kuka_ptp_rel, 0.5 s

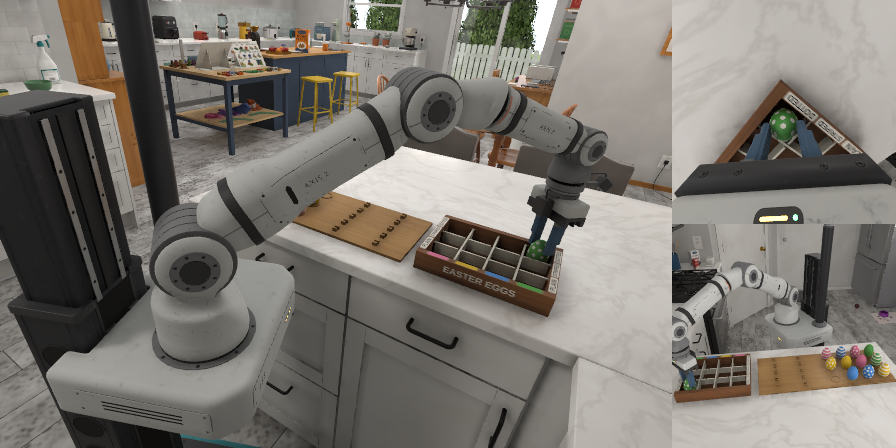R joints -28 54 54 0 72 6, 685 334 62, 0 0 -100, 37 -93 0, 36. Torso joints 508. Base. Camera 322 -434 475, -11 87 -48, 99 15 6

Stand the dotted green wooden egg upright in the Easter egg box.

PTP_REL {A1 0.04, A2 0.30, A3 -0.16, A4 0.00, A5 -0.07, A6 -0.04}
GRIP(49.8)
